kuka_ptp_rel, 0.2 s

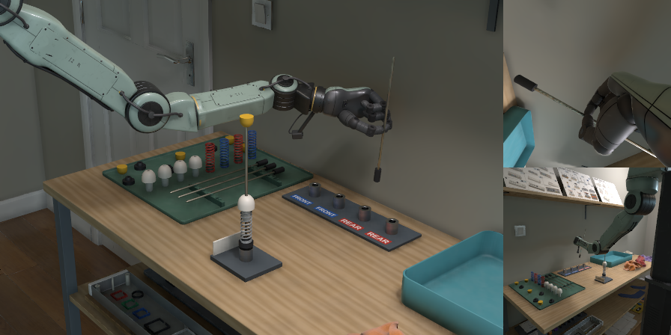R joints 8 42 53 -66 -34 -8, 889 -276 269, 23 -93 -28, 97 20 12, 0, tips 22 47 128, 25 63 130, 8 54 75, -14 52 67. Torso joints 726. Base. Camera -289 -1628 947, 47 79 -40, 86 -51 1

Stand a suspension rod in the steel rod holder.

PTP_REL {A1 2.66, A2 0.38, A3 0.15, A4 4.33, A5 6.32, A6 -10.19}
GRIP(0.5)
